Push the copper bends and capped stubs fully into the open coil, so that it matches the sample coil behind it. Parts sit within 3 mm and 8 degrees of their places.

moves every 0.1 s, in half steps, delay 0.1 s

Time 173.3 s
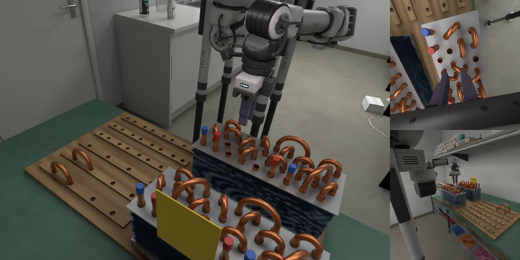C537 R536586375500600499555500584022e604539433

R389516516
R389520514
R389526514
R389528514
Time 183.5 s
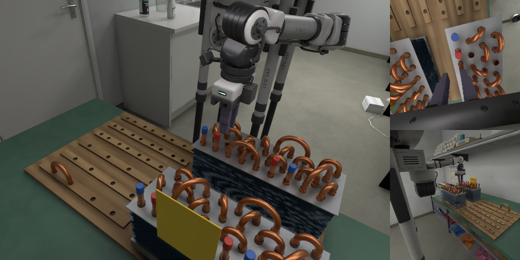C537 R524587367500600500554500584022e595542423

R391524528
R391528526
R392530522
R391532518
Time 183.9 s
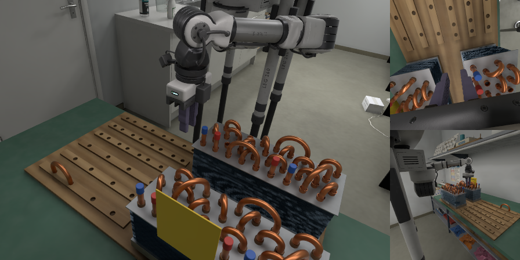C537 R498593373500600500554500584022e579542412

R391534516
R391536514
R393536512
R392536510
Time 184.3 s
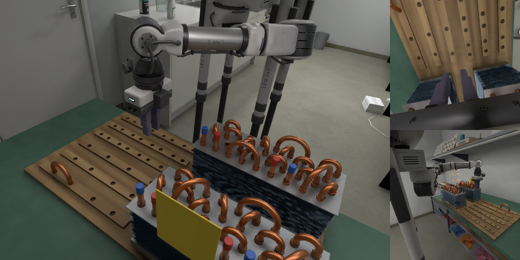C537 R478599376500600500554500584022e566544405

R392536508
R390536506
R391536502
R391536500
